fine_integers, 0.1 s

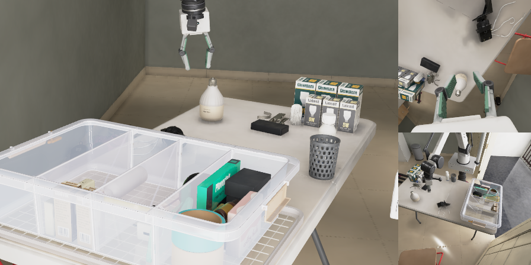R 746 -136 217, 0 -21 -98, 84 53 -12, 44. Base. Camera 57 1287 538, 41 -86 -31, -90 -44 3
74607,-13620,21739,14475,26641,-2859,4424,0,0,0

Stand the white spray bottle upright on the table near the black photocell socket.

73481,-7274,21560,15525,25471,-3523,4424,2,-7,0
